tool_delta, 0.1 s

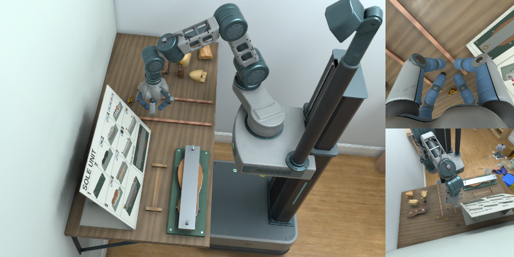R -68 1263 1006, 0 100 0, -100 0 3, 29, tips 0 -24 157, 24 0 157, 0 24 158, -24 0 157. Base. Camera 1357, 5 81 58, 100 -7 0

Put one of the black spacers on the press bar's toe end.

R478511507500500500501t500500500i500500500m500500500r500500500
